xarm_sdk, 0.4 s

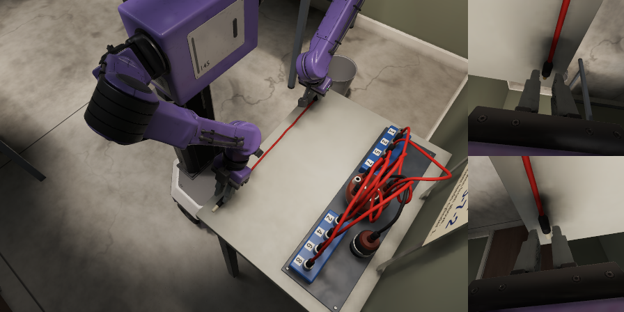R 353 -240 45, 2 -42 -91, 100 4 0, 21. L 329 245 47, -2 42 -91, -100 -6 0, 21. Base. Camera 645 -455 867, -37 34 -86, 73 69 -4
right.set_servo_cartesian([353.5, -239.8, 45.4, -179.9, 25.1, 92.5])
right.set_gripper_position(190)
left.set_servo_cartesian([329.1, 245.4, 46.5, -179.8, 25.1, -86.7])
left.set_gripper_position(190)
base.move(0.0, 0.0, 0.0)

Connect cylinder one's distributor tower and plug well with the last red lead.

right.set_servo_cartesian([353.0, -248.4, 17.6, -180.0, 25.1, 92.9])
left.set_servo_cartesian([327.3, 253.5, 18.0, -179.9, 25.0, -86.7])
